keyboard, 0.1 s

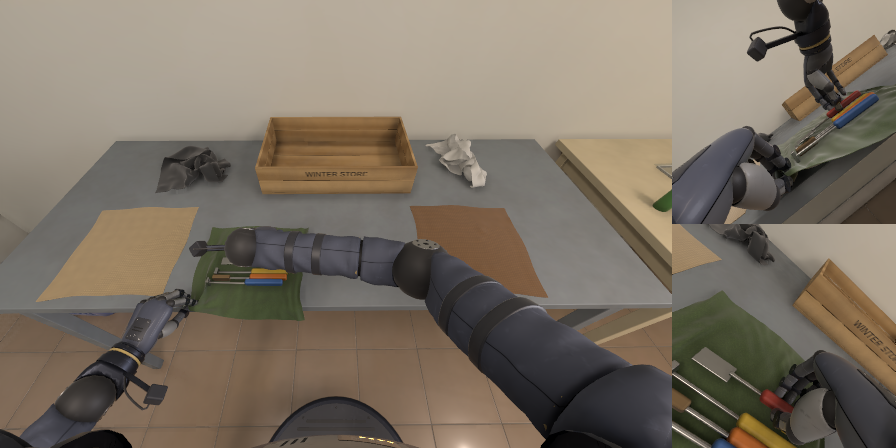R -185 591 381, 0 100 0, -4 0 100, 12, tips 15 35 124, 21 61 125, 4 62 125, -13 61 122, -28 59 109. L -343 597 247, 15 79 60, -14 61 -78, 0, tips 14 -47 122, 22 -55 126, 4 -54 125, -12 -49 122, -27 -51 110. Base. Head 0 50. Camera 616, 0 77 64, 100 0 0

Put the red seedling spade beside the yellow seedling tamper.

R> a1 f2 x12
